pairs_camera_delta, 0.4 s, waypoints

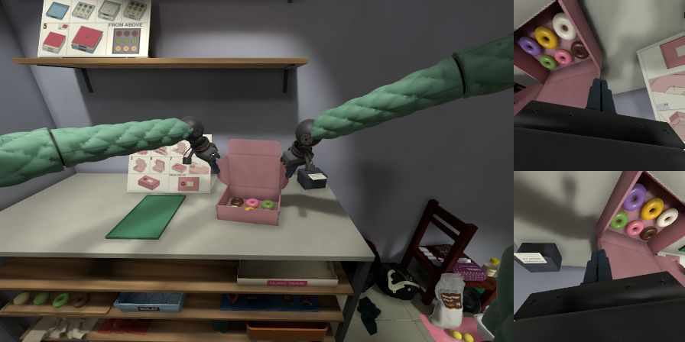R 129 14 767, -19 66 73, -88 21 -42, 1. L -171 -4 808, 29 69 67, -71 -31 63, 1. Base. Camera 508, 0 -91 -42

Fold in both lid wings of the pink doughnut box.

R: position x=-30 y=+6 z=-7 rotation rx=+0.9 ry=+25.6 rz=+12.6 grip=-1 | L: position x=+26 y=+8 z=-15 rotation rx=+0.6 ry=-25.4 rz=-13.0 grip=-1 | base forward=+0 left=+0 turn_left=+0.0
